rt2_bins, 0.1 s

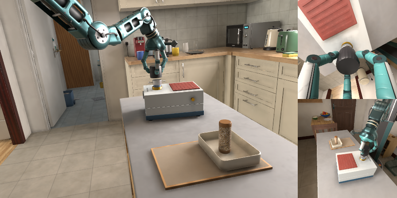R 629 62 1013, -7 1 -100, -99 10 7, 49, tips 0 -33 152, 29 17 152, -28 16 151. Base. Camera -52 -644 1178, 63 72 -29, 73 -68 -8

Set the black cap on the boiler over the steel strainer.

0 128 128 127 128 128 129 197 128 128 128 128 128 128 128 128 128 128 128 128
